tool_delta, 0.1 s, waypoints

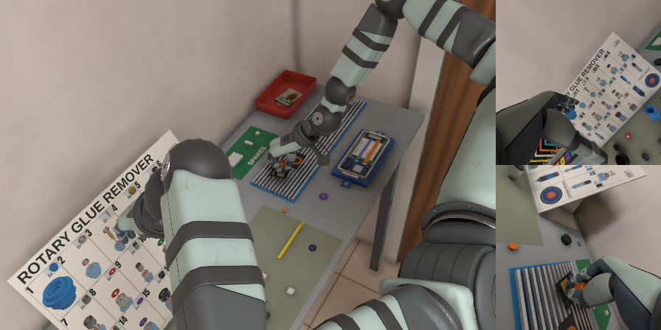R -8 838 802, -9 99 10, -99 -10 8, 0, tips 13 30 104, 20 43 106, 4 42 104, -8 36 47. L -198 548 390, 0 100 0, 84 0 -54, 81, tips 13 10 103, 18 -89 104, 3 -89 105, -11 -90 102. Base. Camera 879, -8 71 70, 99 11 0

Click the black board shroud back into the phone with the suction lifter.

R500499497500501499500t504515495i498494497m500498499r500499501 L500500500500500500500 B499500500
